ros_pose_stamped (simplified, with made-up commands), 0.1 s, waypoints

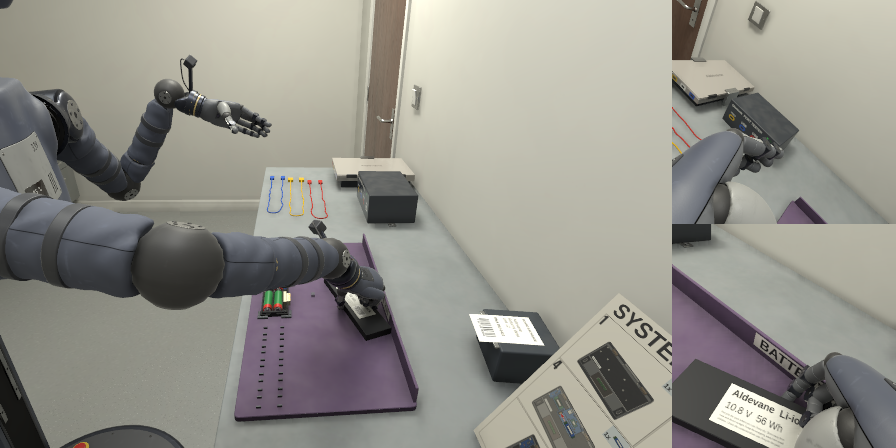R 680 -33 25, -7 33 -94, 98 20 0, 35, tips 15 12 124, 15 80 125, 6 43 70, -10 40 62, -21 40 56. L 482 340 327, 60 -69 -41, -73 -68 7, 96, tips 15 12 123, 21 -106 124, 4 -106 125, -13 -107 122, -28 -104 102. Camera 459 -713 566, 22 87 -44, 97 -22 4
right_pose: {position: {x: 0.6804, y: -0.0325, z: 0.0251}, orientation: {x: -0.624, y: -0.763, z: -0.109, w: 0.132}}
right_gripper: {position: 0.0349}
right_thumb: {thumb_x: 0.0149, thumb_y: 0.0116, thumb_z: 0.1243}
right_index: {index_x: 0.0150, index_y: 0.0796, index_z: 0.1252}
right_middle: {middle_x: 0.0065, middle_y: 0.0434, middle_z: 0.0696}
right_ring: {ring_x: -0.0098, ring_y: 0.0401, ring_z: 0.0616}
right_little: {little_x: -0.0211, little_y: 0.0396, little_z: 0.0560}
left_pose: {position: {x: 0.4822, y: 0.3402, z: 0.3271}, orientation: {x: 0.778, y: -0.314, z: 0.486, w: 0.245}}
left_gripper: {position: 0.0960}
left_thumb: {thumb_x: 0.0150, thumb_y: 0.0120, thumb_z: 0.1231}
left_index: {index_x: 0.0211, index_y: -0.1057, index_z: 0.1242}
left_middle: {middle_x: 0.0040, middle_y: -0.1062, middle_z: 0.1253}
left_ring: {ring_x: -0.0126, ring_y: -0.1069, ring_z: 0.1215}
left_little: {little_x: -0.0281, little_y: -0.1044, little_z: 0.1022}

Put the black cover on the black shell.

right_pose: {position: {x: 0.6805, y: -0.0325, z: 0.0269}, orientation: {x: -0.624, y: -0.763, z: -0.106, w: 0.129}}
right_gripper: {position: 0.0199}
right_thumb: {thumb_x: 0.0159, thumb_y: 0.0306, thumb_z: 0.1223}
right_index: {index_x: 0.0168, index_y: 0.0611, index_z: 0.1222}
right_middle: {middle_x: 0.0065, middle_y: 0.0433, middle_z: 0.0694}
right_ring: {ring_x: -0.0098, ring_y: 0.0401, ring_z: 0.0596}
right_little: {little_x: -0.0202, little_y: 0.0403, little_z: 0.0554}
left_pose: {position: {x: 0.4820, y: 0.3405, z: 0.3270}, orientation: {x: 0.778, y: -0.314, z: 0.486, w: 0.245}}
